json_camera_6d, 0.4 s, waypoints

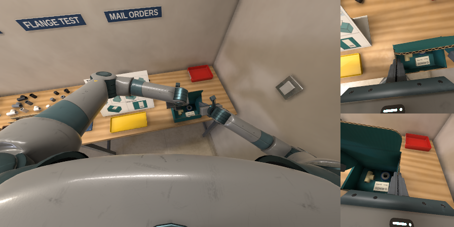R 223 -69 820, -14 -32 94, 98 -17 9, 2. L 31 -40 801, -6 16 98, 98 -16 9, 2. Base. Head 1 63. Camera 832, 0 -46 -89
{"right": {"position": [0.223, -0.069, 0.820], "rotation": [-0.126, -0.933, -0.337, 0.982, -0.167, 0.093], "gripper": 0.002}, "left": {"position": [0.031, -0.040, 0.801], "rotation": [-0.172, -0.974, 0.151, 0.983, -0.160, 0.089], "gripper": 0.002}, "base": [0.000, 0.000, 0.000], "head": [0.019, 1.095]}

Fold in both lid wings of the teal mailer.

{"right": {"position": [0.226, -0.044, 0.842], "rotation": [-0.069, -0.782, -0.620, 0.982, -0.163, 0.097], "gripper": 0.000}, "left": {"position": [0.034, -0.014, 0.820], "rotation": [-0.145, -0.974, -0.174, 0.982, -0.163, 0.096], "gripper": 0.000}, "base": [0.000, 0.000, 0.000], "head": [0.019, 1.095]}
